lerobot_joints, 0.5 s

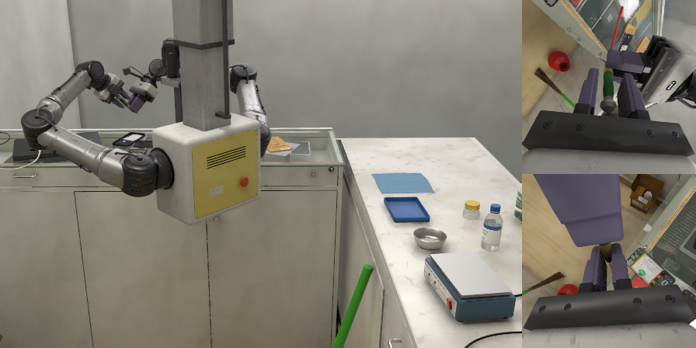R joints 116 39 -98 97 -42 58 -39, 521 -65 234, 0 71 -71, 100 0 0, 11. L joints 105 25 -76 89 120 -70 68, 520 -23 269, 0 -69 -73, 0 -73 69, 28. Torso joints 270. Base. Camera -1476 1177 866, 67 -64 -36, -69 -72 -1
{"right_j1.pos": 116.2, "right_j2.pos": 38.6, "right_j3.pos": -98.4, "right_j4.pos": 96.5, "right_j5.pos": -42.5, "right_j6.pos": 58.4, "right_j7.pos": -39.0, "right_grip.pos": 12, "left_j1.pos": 104.7, "left_j2.pos": 25.0, "left_j3.pos": -75.8, "left_j4.pos": 88.8, "left_j5.pos": 119.6, "left_j6.pos": -69.8, "left_j7.pos": 67.9, "left_grip.pos": 30, "t1.pos": 270.4, "forward.pos": 0.0, "left.pos": 0.0, "turn_left.pos": 0.0}

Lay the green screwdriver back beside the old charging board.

{"right_j1.pos": 113.8, "right_j2.pos": 42.5, "right_j3.pos": -100.8, "right_j4.pos": 93.7, "right_j5.pos": -47.9, "right_j6.pos": 67.1, "right_j7.pos": -54.5, "right_grip.pos": 8, "left_j1.pos": 103.5, "left_j2.pos": 30.1, "left_j3.pos": -69.9, "left_j4.pos": 88.5, "left_j5.pos": 121.9, "left_j6.pos": -73.5, "left_j7.pos": 55.7, "left_grip.pos": 73, "t1.pos": 270.1, "forward.pos": 0.0, "left.pos": 0.0, "turn_left.pos": 0.0}
